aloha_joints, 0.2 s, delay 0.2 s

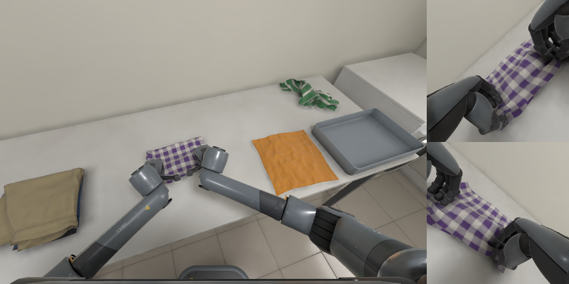R joints 28 17 -62 83 2 -54 52, 545 50 820, 3 1 -100, 93 36 3, 0, tips 17 44 121, 24 58 124, 6 57 124, -13 53 121. L joints -5 31 -36 107 -12 -64 63, 483 215 819, 1 2 -100, -96 -27 -2, 27, tips 17 -25 124, 25 -68 125, 6 -69 125, -14 -68 121. Torso joints 756. Base. Head 0 52. Camera 125 0 1504, 62 0 -78, 0 -100 0
[-0.079, 0.544, -0.628, 1.859, -0.208, -1.118, 1.094, 0.28, 0.017, -0.025, 0.124, 0.025, -0.068, 0.125, 0.006, -0.069, 0.125, -0.014, -0.068, 0.121, 0.485, 0.302, -1.080, 1.457, 0.042, -0.940, 0.916, 0.00, 0.017, 0.044, 0.121, 0.024, 0.058, 0.124, 0.006, 0.057, 0.124, -0.013, 0.053, 0.121, 0.756, 0.000, 0.000, 0.000, -0.001, 0.902]

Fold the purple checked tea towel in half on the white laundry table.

[-0.078, 0.541, -0.629, 1.846, -0.211, -1.108, 1.098, 0.26, 0.017, -0.026, 0.124, 0.025, -0.068, 0.124, 0.006, -0.068, 0.124, -0.014, -0.067, 0.121, 0.486, 0.301, -1.080, 1.452, 0.044, -0.937, 0.916, 0.00, 0.020, 0.063, 0.112, 0.023, 0.044, 0.118, 0.006, 0.050, 0.121, -0.013, 0.054, 0.121, 0.756, 0.000, 0.000, 0.000, -0.003, 0.902]
